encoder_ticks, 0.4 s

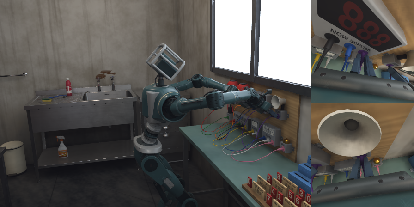R joints 123 60 -121 96 -108 47 -135, 621 -353 258, 76 -1 -65, 0 -100 1, 12. L joints 109 -14 -109 59 -112 48 -77, 622 -193 257, 76 -31 -57, -2 -89 46, 12. Torso joints 350. Base. Camera -367 -1802 717, 19 96 -22, 98 -20 -4
3444,2731,666,3139,822,2577,513,12,3287,1891,804,2714,771,2595,1170,12,350,0,0,2048

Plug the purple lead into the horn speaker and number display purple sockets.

3428,2714,669,3109,819,2557,511,0,3271,1884,801,2665,774,2579,1137,0,350,0,0,2048
